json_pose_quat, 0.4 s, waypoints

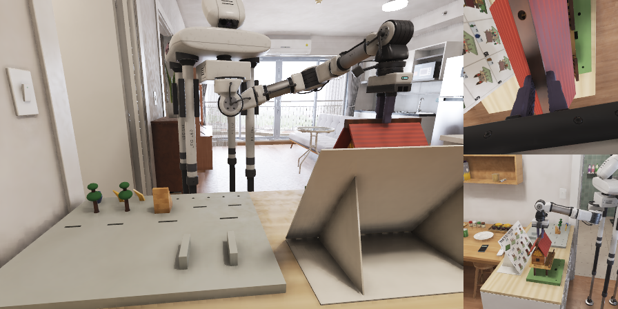R 720 296 288, 0 1 -100, -96 27 0, 18. Base. Camera 1195 -348 344, -91 34 -23, 35 94 -1
{"arm": {"position": [0.720, 0.296, 0.288], "rotation": [0.003, -0.606, 0.795, 0.001], "gripper": 0.018}, "base": [0.000, 0.000, 0.000]}

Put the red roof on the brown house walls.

{"arm": {"position": [0.720, 0.298, 0.281], "rotation": [0.002, -0.600, 0.800, 0.001], "gripper": 0.000}}
